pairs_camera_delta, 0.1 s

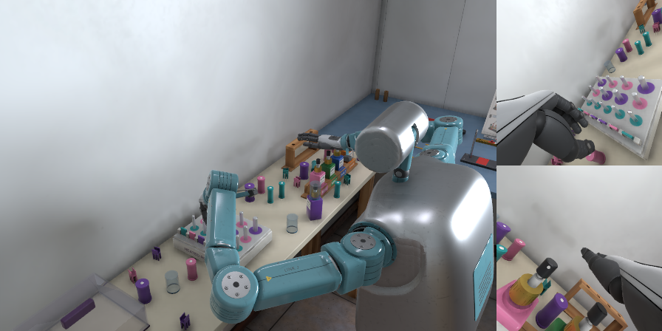R 266 -33 1769, -36 62 69, -71 -66 23, 29, tips 56 104 74, 27 143 97, 4 153 102. L -98 166 1280, 2 86 51, 50 43 -75, 22, tips 16 -28 125, 24 -65 126, 6 -65 125. Base. Camera 1784, -2 -86 -50

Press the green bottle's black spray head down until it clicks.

R: position x=-1 y=+18 z=+8 rotation rx=-0.1 ry=-0.1 rz=-0.1 grip=-1 thumb thumb_x=+0 thumb_y=+0 thumb_z=+0 | L: position x=+0 y=+0 z=+0 grip=-1 thumb thumb_x=+0 thumb_y=+0 thumb_z=+0 index index_x=+0 index_y=+0 index_z=+0 middle middle_x=+0 middle_y=+0 middle_z=+0 | base forward=+0 left=+0 turn_left=+0.0
